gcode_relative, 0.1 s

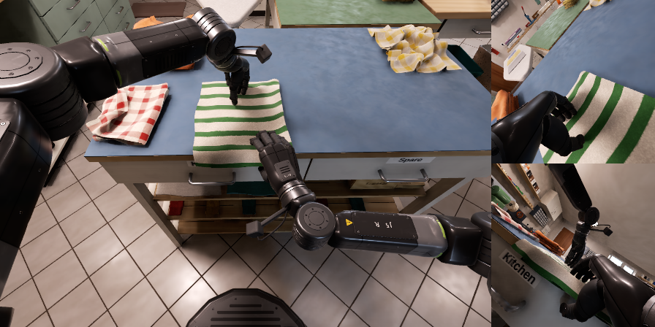R 471 -34 846, 72 26 -65, 61 22 76, 56, tips 15 11 125, 21 83 126, 4 83 126, -13 83 121, -28 85 109. L 662 19 878, -8 3 -100, -94 34 9, 39, tips 15 -20 124, 21 -74 125, 4 -74 125, -12 -75 122, -28 -77 109. Base. Head 0 49. Camera 121 -1 1305, 58 0 -81, 0 -100 0

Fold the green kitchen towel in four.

T1 G91 G1 X-0.2 Y-1.4 Z0.0 A0.0 B0.0 C0.0 S55.7
T2 G91 G1 X-0.4 Y-1.6 Z-0.1 A0.0 B0.0 C0.0 S39.7
